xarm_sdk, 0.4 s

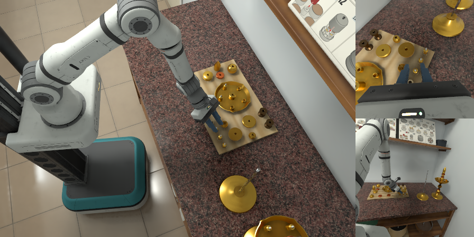R 631 -60 63, 49 -44 -75, -66 -75 0, 30. Base. Camera 456 -515 1060, 2 45 -89, 100 -8 -2
arm.set_servo_cartesian([631.2, -59.6, 62.9, 179.9, -41.4, -41.6])
arm.set_gripper_position(228)
base.move(0.0, 0.0, 0.0)

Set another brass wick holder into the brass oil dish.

arm.set_servo_cartesian([631.8, -60.0, 44.8, 179.9, -41.4, -41.6])
base.move(-0.2, 0.0, 0.0)
